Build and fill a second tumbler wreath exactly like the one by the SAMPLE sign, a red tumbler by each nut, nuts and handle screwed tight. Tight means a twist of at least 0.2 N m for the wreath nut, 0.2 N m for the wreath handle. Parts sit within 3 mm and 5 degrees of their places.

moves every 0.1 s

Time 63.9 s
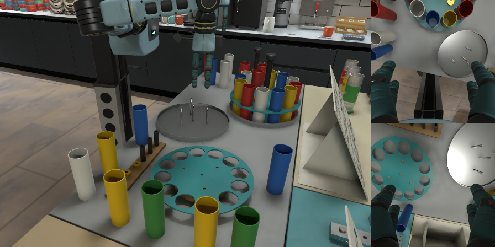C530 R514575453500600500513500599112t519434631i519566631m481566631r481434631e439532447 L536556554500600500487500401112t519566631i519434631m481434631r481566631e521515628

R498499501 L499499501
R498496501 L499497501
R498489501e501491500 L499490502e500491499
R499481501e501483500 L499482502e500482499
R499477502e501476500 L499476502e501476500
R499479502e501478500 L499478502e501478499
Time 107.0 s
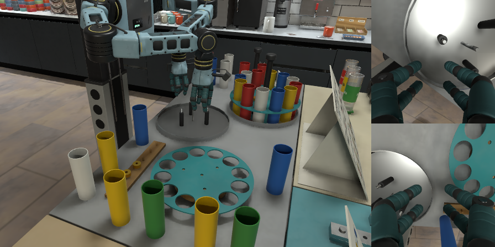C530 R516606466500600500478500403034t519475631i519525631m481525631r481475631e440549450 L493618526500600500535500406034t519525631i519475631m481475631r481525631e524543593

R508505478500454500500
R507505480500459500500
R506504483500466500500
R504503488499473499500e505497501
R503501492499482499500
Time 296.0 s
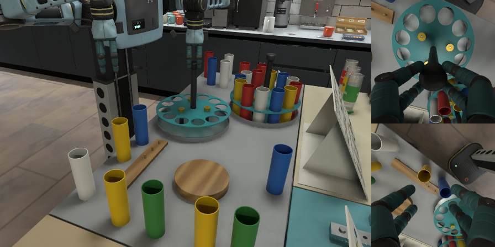C530 R443567453500600500475500597054t518465631i519535631m481535631r481465631e369530461 L509584511500600500503500600027t519522630i519478630m481479630r481522630e540532581

Lt499508501i500492501m500492501r500508501
Lt499505501m500493501r500505501
L499499501m500496501
L499499501500488500500i500499500
L499499501500467500500e499495499
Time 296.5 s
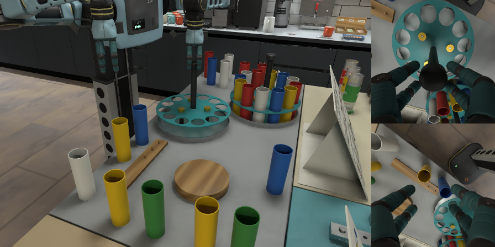C530 R443567453500600500475500597054t518465631i519535631m481535631r481465631e369530461 L509584511500600500497500600040t518528631i519472631m481472631r481528631e540532580

L500499502500447500500
L500499502500436500500
L500499502499432500500
L500500501499431500500
L500500501499430500500
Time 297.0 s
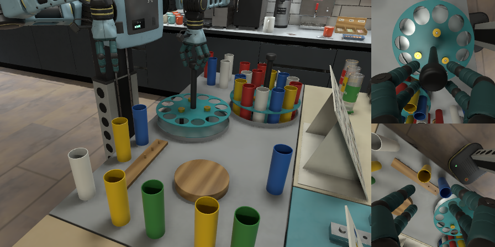C530 R443567453500600500475500597054t518465631i519535631m481535631r481465631e369530461 L509584511500600500419500559040t518528631i519472631m481472631r481528631e540530581

L500500501500430500500
L499499502500431500500
L499499502500431500500e499494500
L499499502499431500500
L500499502499431500500
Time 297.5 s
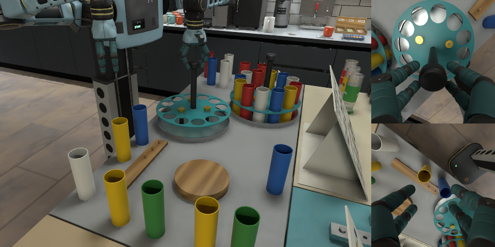C530 R443567453500600500475500597054t518465631i519535631m481535631r481465631e369530461 L509584511500600500407500464040t518528631i519472631m481472631r481528631e540528581

L500500502500431500500
L500500502500431500500
L500500501500430500500
L500499501500430500500e498491500
L499499501500430500500
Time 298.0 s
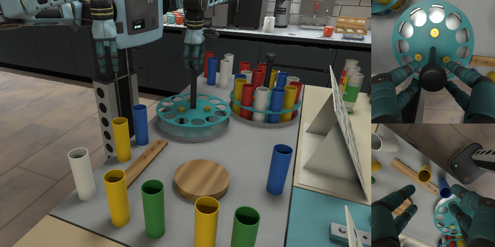C530 R443567453500600500475500597054t518465631i519535631m481535631r481465631e369530461 L509584511500600500480500402040t518528631i519472631m481472631r481528631e540526581

L499499502500431500500
L499499502500431500500
L500500502500431500500
L500500501500431500500
L500500501500431500500
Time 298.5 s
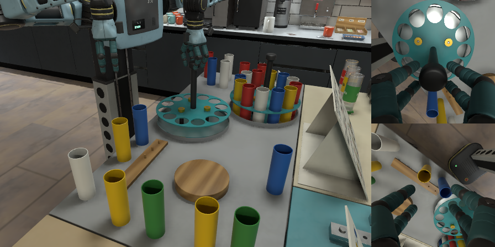C530 R443567453500600500475500597054t518465631i519535631m481535631r481465631e369530461 L509584511500600500571500429040t518528631i519472631m481472631r481528631e539522581

L500499501500431500500
L500499502500430500500
L500499502500430500500
L500499502500430500500
L500499501500443500500e496490499
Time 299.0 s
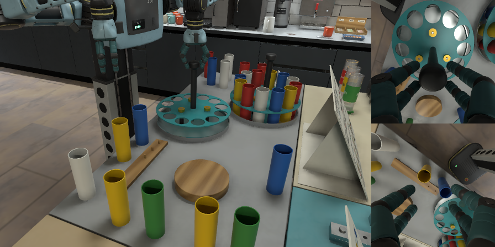C530 R443567453500600500475500597054t518465631i519535631m481535631r481465631e369530461 L509584511500600500598500521040t518528631i519472631m481472631r481528631e538519581

L499500501499464500500
hold
hold
L500499502
hold
hold
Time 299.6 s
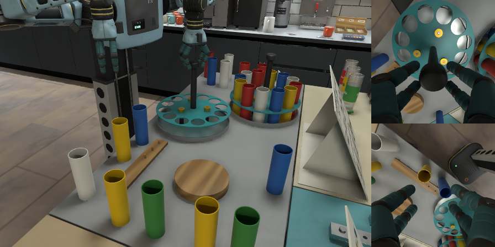C530 R443567453500600500475500597054t518465631i519535631m481535631r481465631e369531461 L509584511500600500591500542040t518528631i519472631m481472631r481528631e537517581

hold
Lt500488500i500512500m500512500r500488500
hold
Lt500488500i500512500m500512500r500488500
Lt500494497i500510496m500510496r500489496
Lt500485493i500525488m500524488r500476488
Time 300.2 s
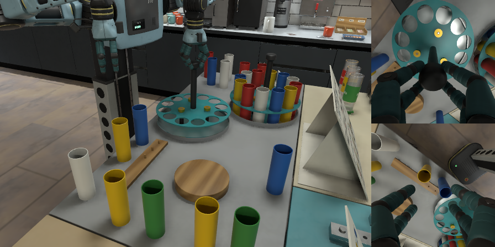C530 R443567453500600500475500597054t518465631i519535631m481535631r481465631e369531461 L509584511500600500591500542024t518520632i519479632m481480632r481520632e537517581

Lt500480490i500532483m500531483r500469483
L500499501500511500500t500483492i500527486m500527487r500473486
L500499501500532500500i500527486m500526487r500473486
L500499501500552500500t500483493
L500499502500563500500t500482492i500530484m500528485r500471484
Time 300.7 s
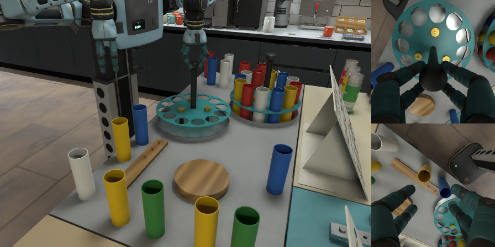C530 R443567453500600500475500597054t518465631i519535631m481535631r481465631e369531461 L509584511500600500599500515021t519518630i519481630m481482630r481518631e538519581

L500499502500567500500t499479490i500533481m500532482r500467481
L500499502500568499500t499477489i500537478m500535479r500464478
L500499502500568499500t499476488i500538476m500536477r500463476
L500499502500568499500
L500499502500568500500
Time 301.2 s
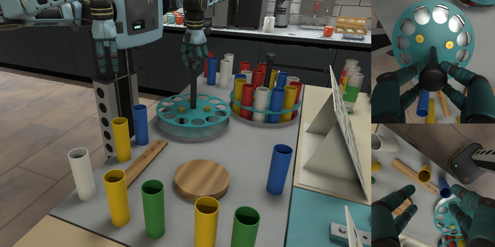C530 R443567453500600500475500597054t518465631i519535631m481535631r481465631e369531461 L509584511500600500569500427020t519518629i519482630m481482630r481517630e539523581

L500499501500568500500
L500499501500568500500
L500499501499568500500
L500498501499568500500e500504498
L500498501499568500500
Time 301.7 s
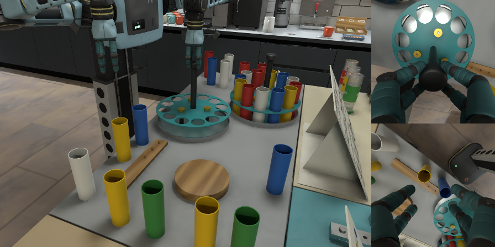C530 R443567453500600500475500597054t518465631i519535631m481535631r481465631e369531461 L509584511499600500488500401020t519518629i519482630m481482630r481517630e540526581

L500499501499568499500
L500499501499568500500
L500498501499568500500
L500498501500568500500
L500498501500568500500
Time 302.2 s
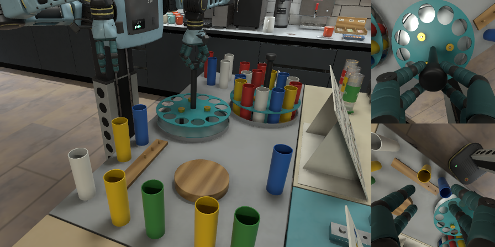C530 R443567453500600500475500597054t518465631i519535631m481535631r481465631e369530461 L509584511500600500411500454020t519518629i519482630m481482630r481517630e540528581

L500498501500568500500
L500498501499568500500
L500498501499568500500
L500498501499568500500
L500498501500568500500e500500500
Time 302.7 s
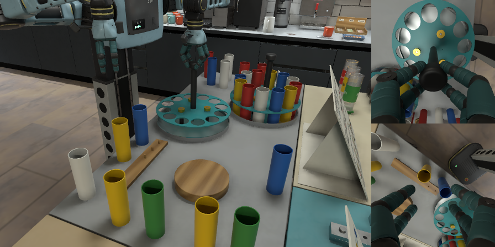C530 R443567453500600500475500597054t518465631i519535631m481535631r481465631e369530461 L509584511500600500412500548020t519518629i519482630m481483630r481517630e540530581

L499498501500568500500
L499498501500568500500
L499498501500557500500
L499498501500536500500
L499498501500517500500
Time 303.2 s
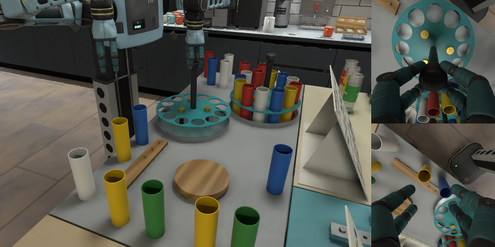C530 R443567453500600500475500597054t518465631i519535631m481535631r481465631e369530461 L509584511500600500488500599020t520517629i519481630m481484630r481517630e540531581

Lt498477489i501538475m501534478r501463476
Li501538475m501534479r501463476
hold
Lt499483493i501531484m501527486r501470484
Lt499494498i500511496m500510496r500489496
Lt500501500i500499500m500499500r500501500
Lt500503500i500497500m500497500r500503500
